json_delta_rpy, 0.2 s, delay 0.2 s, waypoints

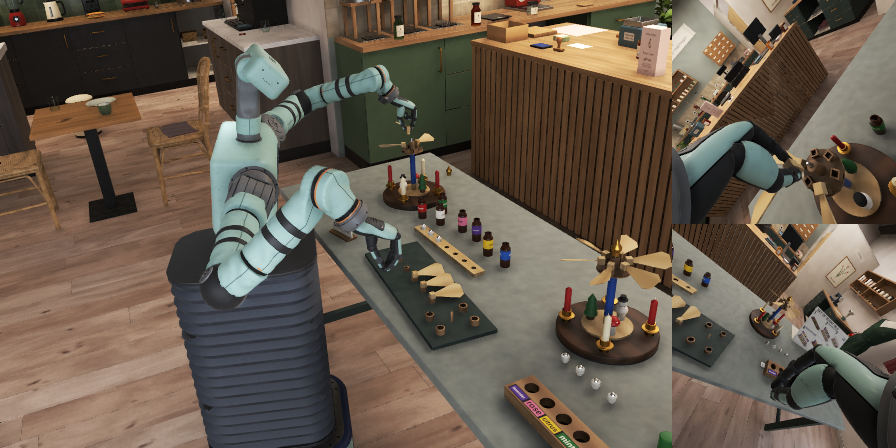R 320 -545 311, 0 1 -100, 100 -8 0, 0, tips 12 36 104, 18 44 105, 3 41 105. L 538 410 257, 0 0 -100, -99 -11 0, 2, tips 14 -29 104, 13 -49 106, 5 -37 53. Base. Camera 207 -1564 928, 3 89 -45, 99 -8 -10

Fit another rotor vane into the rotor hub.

{"right": {"position": {"x": 0.1, "y": -0.7, "z": -0.3}, "rotation": {"roll": -0.1, "pitch": -0.1, "yaw": 0.1}, "thumb": {"thumb_x": 0.2, "thumb_y": 3.7, "thumb_z": -1.3}, "index": {"index_x": -0.3, "index_y": -2.4, "index_z": -0.9}, "middle": {"middle_x": 0.2, "middle_y": -1.2, "middle_z": -0.7}}, "left": {"position": {"x": 3.8, "y": 17.3, "z": -32.7}, "rotation": {"roll": 0.6, "pitch": 0.0, "yaw": 5.6}, "grip": 0.01, "thumb": {"thumb_x": 1.6, "thumb_y": -13.2, "thumb_z": -4.2}, "index": {"index_x": 2.7, "index_y": 14.8, "index_z": -5.9}, "middle": {"middle_x": 0.0, "middle_y": -0.1, "middle_z": 0.0}}, "base": {"forward": 0.0, "left": 0.9, "turn_left": 0.1}}
